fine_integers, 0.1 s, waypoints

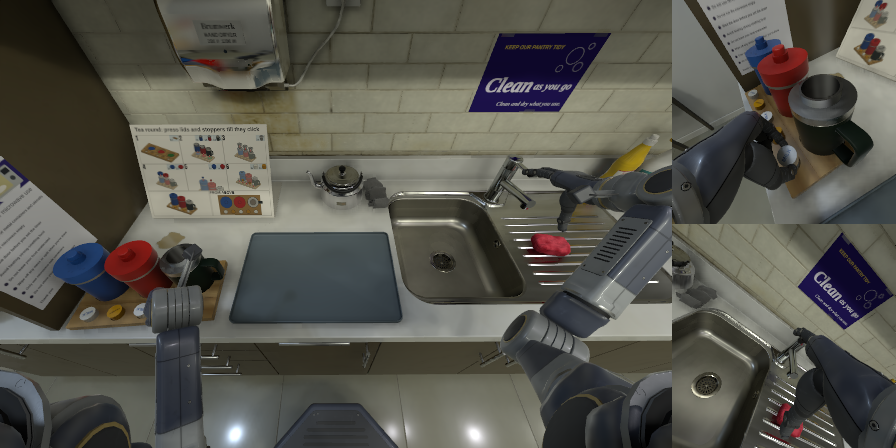R 540 -484 223, 21 0 -98, 98 1 21, 96, tips -12 -11 117, 26 138 102, 4 140 113, -16 134 108, -36 121 88. L 375 360 63, 34 -4 -94, -10 -99 0, 16, tips 14 -24 124, 15 -66 125, 6 -45 63, -10 -43 56, -22 -42 51. Base. Head 0 49. Camera 111 -1 650, 66 0 -75, 0 -100 0
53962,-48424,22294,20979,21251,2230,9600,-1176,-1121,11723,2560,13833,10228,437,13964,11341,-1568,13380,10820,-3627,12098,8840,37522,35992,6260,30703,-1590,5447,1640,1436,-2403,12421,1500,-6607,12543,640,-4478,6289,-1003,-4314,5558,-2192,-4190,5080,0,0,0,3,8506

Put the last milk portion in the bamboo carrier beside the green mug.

53966,-48439,22282,20954,21322,2171,9526,-1175,-1126,11722,2538,13909,10177,266,13939,11362,-1533,13309,10803,-3620,12101,8846,37522,35992,5260,30681,-1620,5434,168,1518,-3889,12044,1722,-5106,12129,640,-4483,6312,-1015,-4343,5540,-2125,-4099,5138,3,22,2,8,8458
